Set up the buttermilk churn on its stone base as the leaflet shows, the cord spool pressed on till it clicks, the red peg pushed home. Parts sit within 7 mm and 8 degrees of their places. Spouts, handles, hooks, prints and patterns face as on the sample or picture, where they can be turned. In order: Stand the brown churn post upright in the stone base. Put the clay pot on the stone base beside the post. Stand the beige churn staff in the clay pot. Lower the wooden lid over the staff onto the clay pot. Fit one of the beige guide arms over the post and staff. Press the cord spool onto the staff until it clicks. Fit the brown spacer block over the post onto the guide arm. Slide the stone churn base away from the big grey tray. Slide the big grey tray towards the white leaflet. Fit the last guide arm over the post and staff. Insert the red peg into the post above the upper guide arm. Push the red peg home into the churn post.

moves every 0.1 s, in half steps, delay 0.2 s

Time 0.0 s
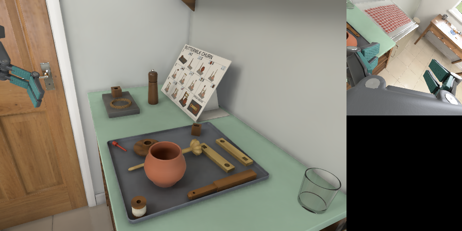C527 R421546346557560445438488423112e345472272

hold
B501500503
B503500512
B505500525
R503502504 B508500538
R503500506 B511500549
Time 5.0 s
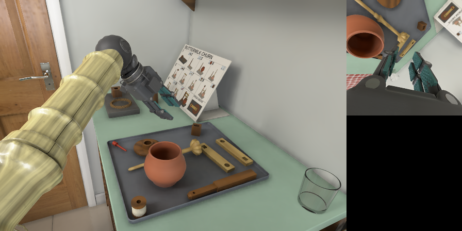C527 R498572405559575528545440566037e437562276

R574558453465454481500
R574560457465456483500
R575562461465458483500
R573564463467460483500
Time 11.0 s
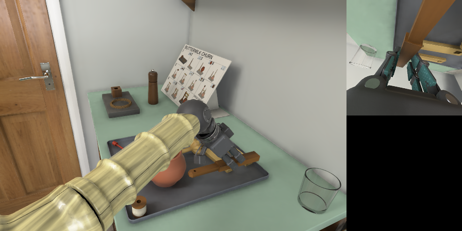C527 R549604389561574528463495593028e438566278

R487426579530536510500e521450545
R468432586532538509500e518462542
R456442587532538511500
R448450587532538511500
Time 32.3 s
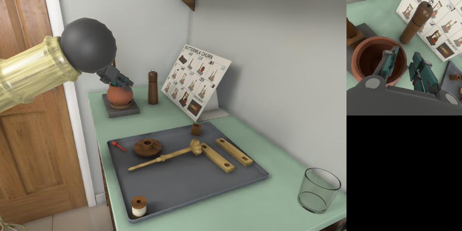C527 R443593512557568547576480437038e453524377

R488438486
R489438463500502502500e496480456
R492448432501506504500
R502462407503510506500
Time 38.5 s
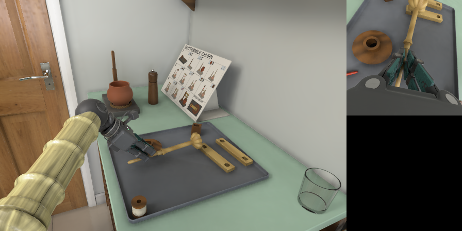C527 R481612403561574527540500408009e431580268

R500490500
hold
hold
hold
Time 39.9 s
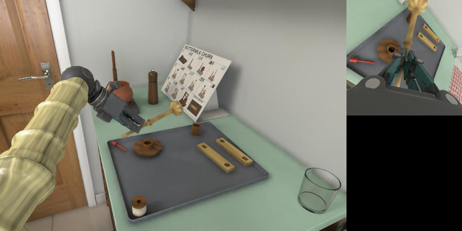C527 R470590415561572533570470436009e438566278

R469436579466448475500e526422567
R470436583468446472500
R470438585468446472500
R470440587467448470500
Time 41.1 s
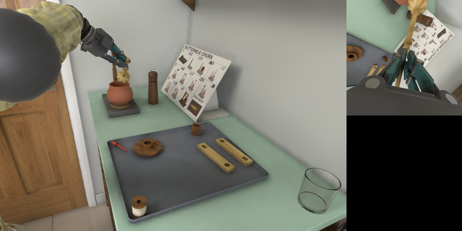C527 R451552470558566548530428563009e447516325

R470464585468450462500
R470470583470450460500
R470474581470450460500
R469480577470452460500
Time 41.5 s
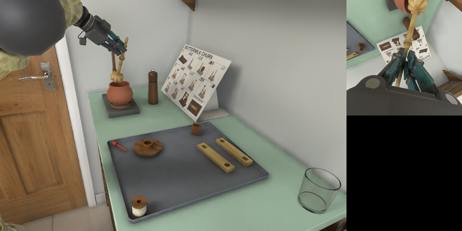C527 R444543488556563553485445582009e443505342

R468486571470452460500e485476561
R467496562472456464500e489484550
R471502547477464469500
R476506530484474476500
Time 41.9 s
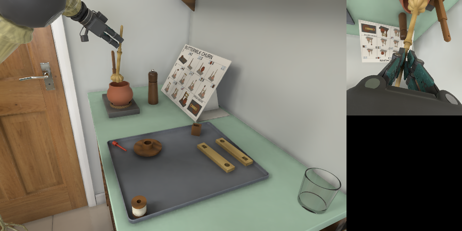C527 R438539505554560559443476578009e439497356

R481506519489482483500
R487504510495488491500
R493504507497494494500
R496502503498498498500
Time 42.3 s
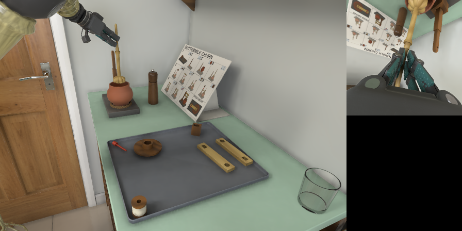C527 R432540513553558562425498566009e437494363

hold
hold
hold
hold
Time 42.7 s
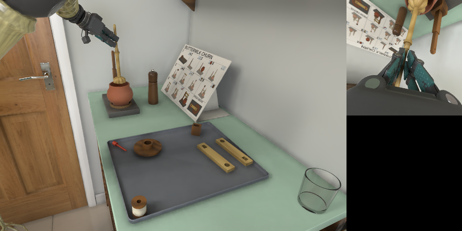C527 R431541514553558562423501564009e436494364

hold
R499516504500498500500
R499534506500498502500
R501554504
R498568502e520526513
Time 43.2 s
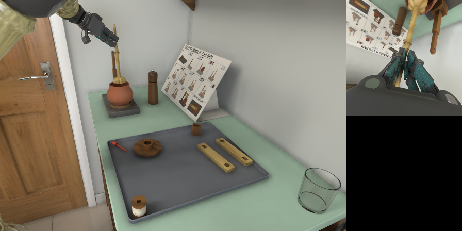C527 R431542514552558562423501564009e437494364

R498576500
R500574500
R498564500
R498550500
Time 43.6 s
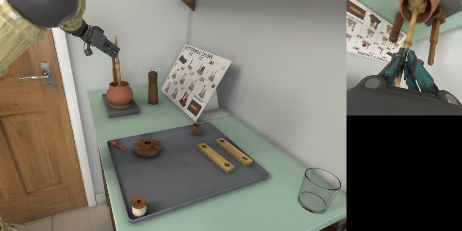C527 R432556515552558563423500564009e440499367

R498536498
R500522500
R500510500
hold
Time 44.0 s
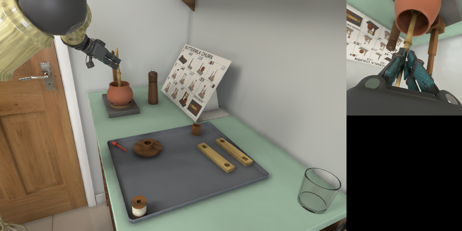C527 R431567515552558563423500563009e442503370

R498500500
hold
hold
R498502500
R498506498
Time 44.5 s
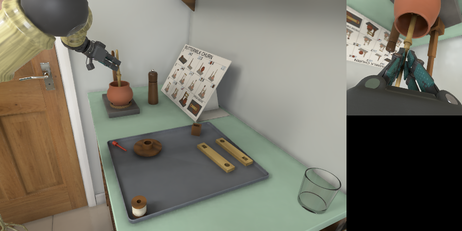C527 R432569515552558563423500564009e443503370

R498508498
R500506500500500500523
R500504500
hold
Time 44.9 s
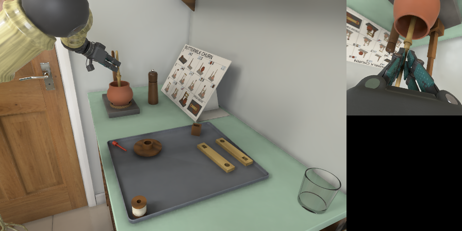C527 R431570515552558563423500564009e443504370

hold
R496498499
R488494488e502502490
R478488473500500500528
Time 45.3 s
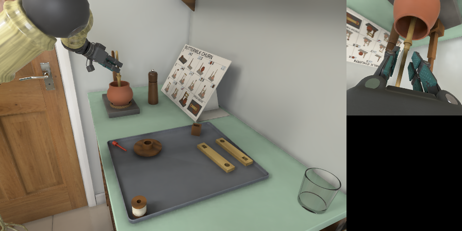C527 R431570515551559563423500564033e443504370

R475484453498506502500
R479482440499516504500
R495490440506532513500
R512500446513546522500e502502484
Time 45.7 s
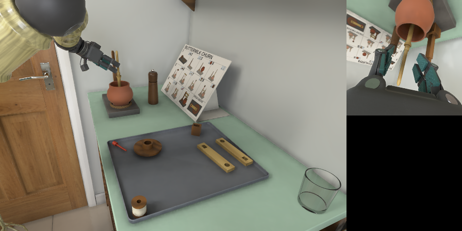C527 R427568507553559561425499566061e443502366

R525506448518554526500e506508487
R529510447522556527500e508510485
R530510445526556524500e511514480
R532512445528556524500e513518476
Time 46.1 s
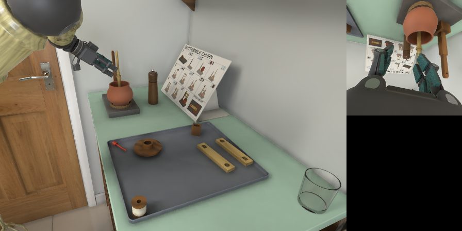C527 R430568495561563548452481586061e442502361

R536516444534556523500e516526469
R538518442538556523500e520534459
R540518440542554524500
R542518441546550524500
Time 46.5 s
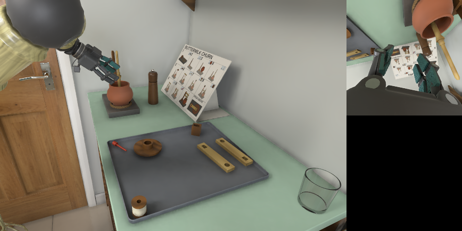C527 R438571483567564537494455589060e445506355

R542520441548548523500
R542524441548548525500
R542526441548548525500
R542526441548548525500e516570427
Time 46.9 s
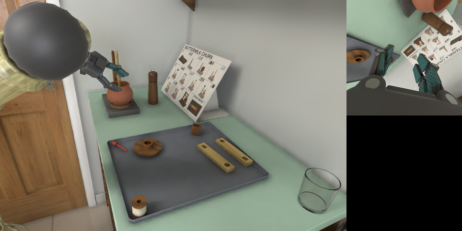C527 R447575470568565534534431563060e450516342

R542526443550548523500
R542530443550548523500
R540532444548548525500
R540534444548548525500
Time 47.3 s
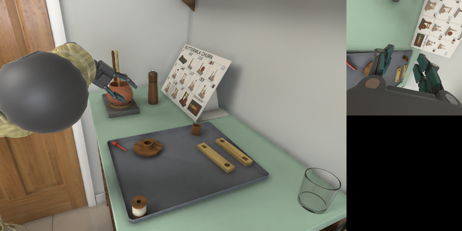C527 R456581457568565534563425518060e454531326

R539534446548548523500
R539538446548548523500
R537540446550548523500
R533544449550548525500
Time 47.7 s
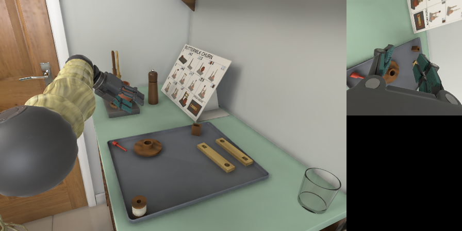C527 R465589445568565534574441467060e453544310

R531548449548548525500
R528550453546546524500
R520550461541540518500
R513546468533532515500
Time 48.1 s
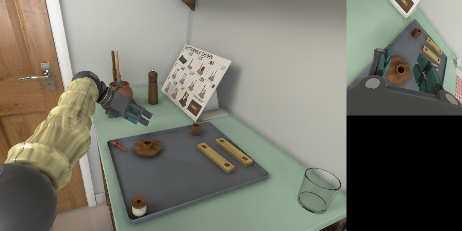C527 R473599434568565534562474426060e449557296

R507534479522522513500
R502522488515514508500
R499512496
hold
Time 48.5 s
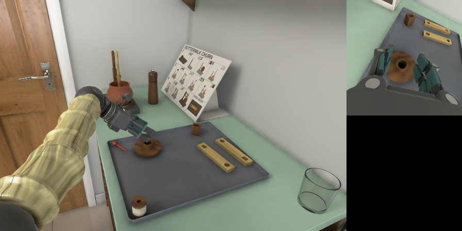C527 R476607428568565534546498411061e446565288

hold
R498498500500502500500
hold
hold
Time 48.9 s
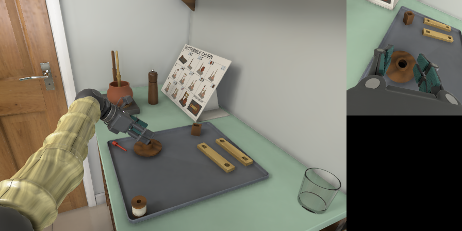C527 R476608427568565534545501411061e445566287

hold
R506512501
R512526500
R515530504
R513528506
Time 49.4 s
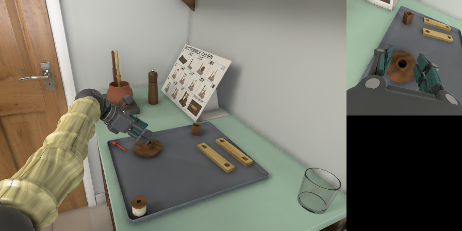C527 R476608427568565534544501410060e445566288

R511524506498500498500
R507520505
R505510503500500500500
hold
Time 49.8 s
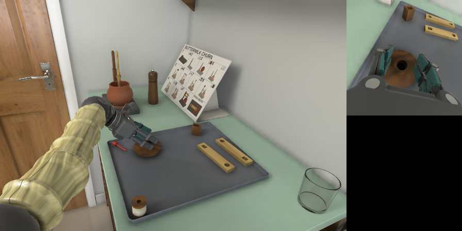C527 R480616428568565533544500410061e446567289

hold
R498498500500500500460
R498498502500500500460
R498498502500500500460
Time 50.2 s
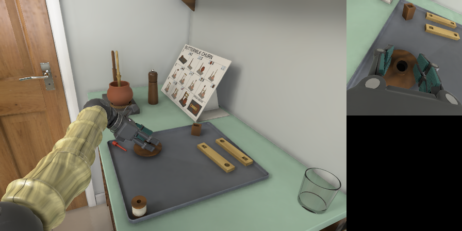C527 R480617428568565533544500410061e447567290

R498500500500500500460
R498498500
R500486500
R500474500
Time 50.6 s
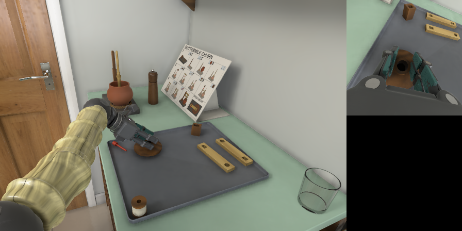C527 R480617428568565534544500410038e447567290

R498462500
R496458501
R498466502
R500478502
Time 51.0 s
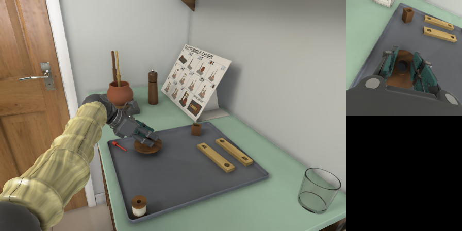C527 R480612428568565534544500410038e446566289

R500488502
hold
hold
R498500500
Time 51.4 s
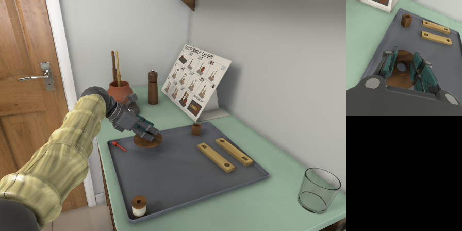C527 R480607428568565534544500410038e446565289

hold
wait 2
R497482507
R492462513500498500500e505494509
R485438524500496500500
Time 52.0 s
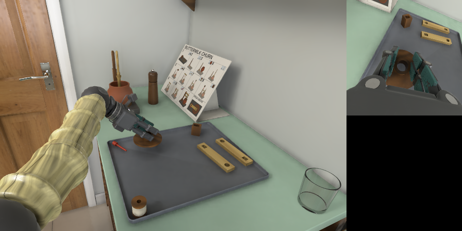C527 R480607428568565534544500410038e446565289

R481424535500494500500
R478412544498492500500
R475412552498492500500
R470414559500492500500
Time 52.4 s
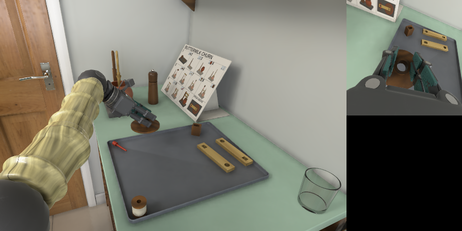C527 R477593434567565536547500412038e448561293

R469418561500492500500
R467422564500490500500
R466426568500490500500
R464428572500490500500e512450567
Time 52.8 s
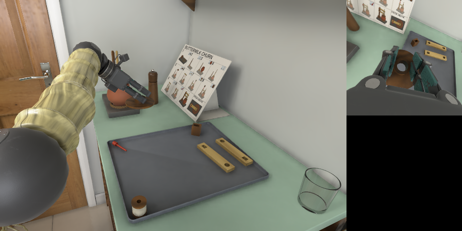C527 R471575446564566539553500415038e451549304

R462430574500490500500
R462436574500490500500
R461436577502490498500
R459440581502490498500
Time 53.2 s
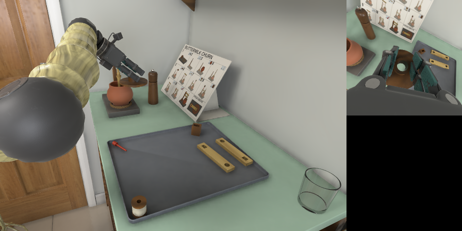C527 R463560462561566544559500419038e454537318

R460444583500490500500
R460448583500488500500e497458577
R458452583502488500500e496464579
R456458587502488500500e494464580
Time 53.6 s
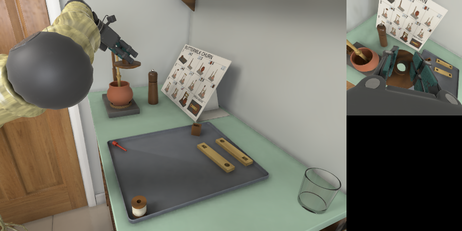C527 R455547479558566548564499423038e453525334

R455462590502488498500e490466582
R455472592500488498500
R455480590502488500500
R459490581502490500500
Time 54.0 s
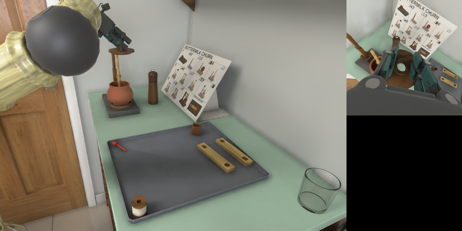C527 R445539498554566553571499429038e452517352

R466498568502490500500
R475506550
R483510535502496500500
R491508520502496498500
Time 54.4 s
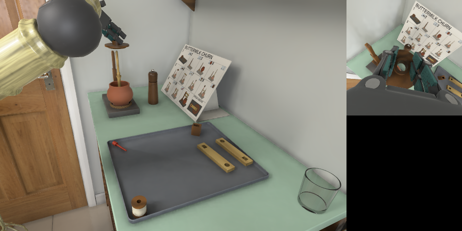C527 R437537514550566557576499435038e449513368

R494504511
hold
hold
hold
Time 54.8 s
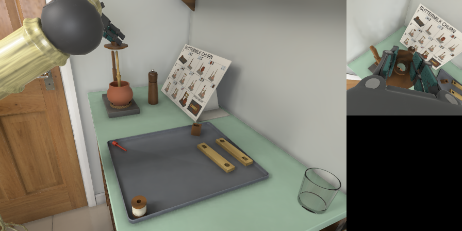C527 R435539518549565558577499436038e448513372

hold
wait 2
R498518502500500502500
R500538502e511522504
R500556502
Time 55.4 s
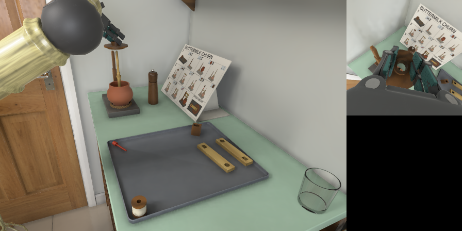C527 R435539518549565558577499436038e448513372

R500564502
R498570500
R498570500
R498570500
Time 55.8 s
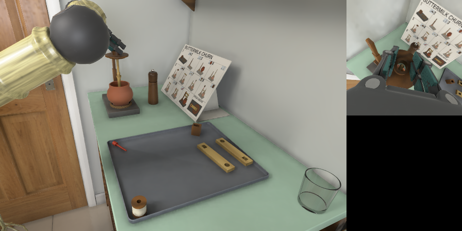C527 R435551519548565559577500436038e451517373

R500570500498500502500
R498558500
R498544500e511526506
R498532500e510522502
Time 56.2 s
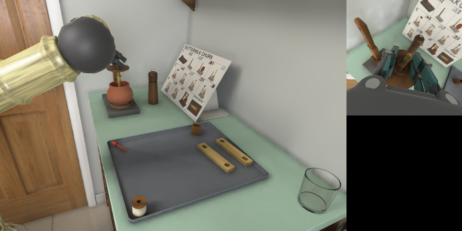C527 R435566519548566558577500436038e453523374

R500526500
R500522498
R498522498
R498524500
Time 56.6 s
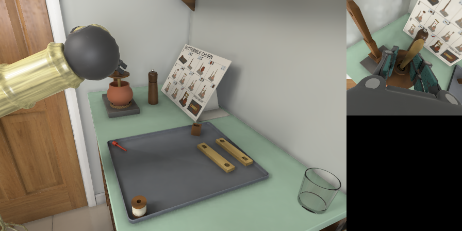C527 R435574519548566558577500436038e455527375

R498526500
R498526500
R498526498
R500522498
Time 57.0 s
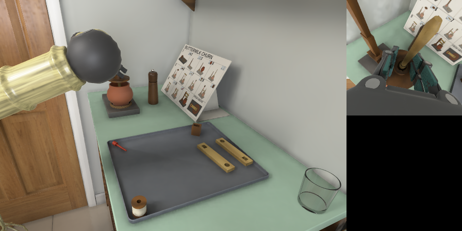C527 R435579519548566558577500436038e456529376

R500518500
R498514500
R498512500
hold
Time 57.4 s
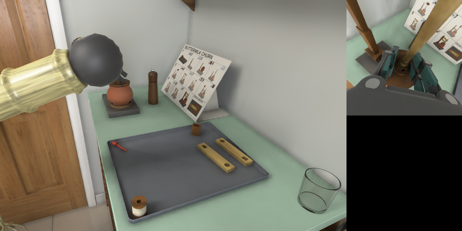C527 R435584519548566558577500436038e457531376

hold
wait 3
R500502500500500500523
hold
hold
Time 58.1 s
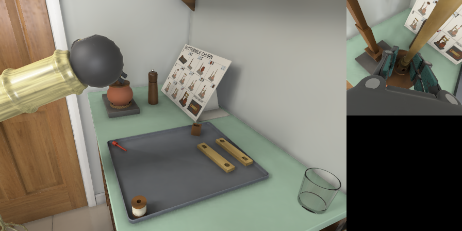C527 R435584519548565558577500436038e457532377

hold
hold
hold
R493496493
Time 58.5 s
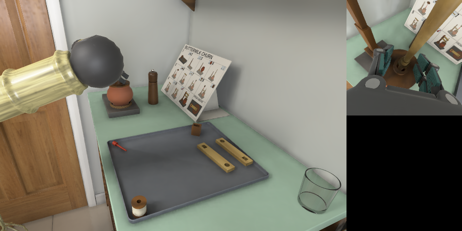C527 R435585519548565558577500436061e457532377

R483488482
R474480463498498500493
R468474446498496498500
R477472429495492493500
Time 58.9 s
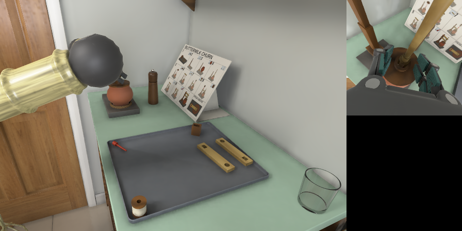C527 R434584517548566558577500436061e457531375

R497474411488486486500e501490413
R518478402483480482500e503500394
R536484402481476481500
R549492406481476479500
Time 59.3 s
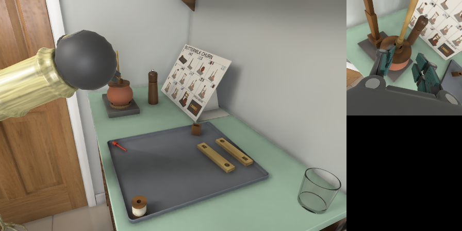C527 R430578499548565558582491443054e457528362

R558498413481476479500
R567504417481474479500
R571506421483476480500e490546390
R574510424483476480500e489554397
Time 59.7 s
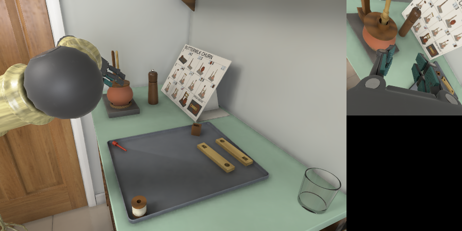C527 R441576480548566558587470461054e456531337

R576514428483478480500
R579516434481478481500
R581516435479478483500
R584518437478478487500
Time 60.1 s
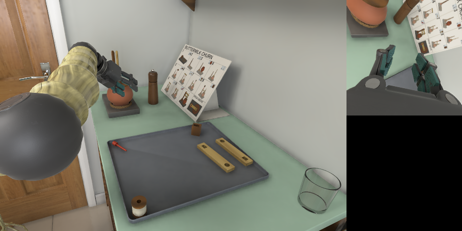C527 R458579463547566558587454481054e454541314

R584522439475478494500
R585524443471480498500
R585526447469480498500
R583528447470478500500
